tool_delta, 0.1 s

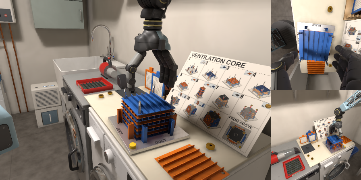R 58 197 598, 1 100 0, 89 -1 45, 123, tips 0 -74 176, 30 72 178, 0 72 178, -30 71 178. Base. Camera 402, 1 36 93, 100 -3 0

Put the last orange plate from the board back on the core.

R474502491500500482499t500500500i500500500m500500500r500500500 B500500500
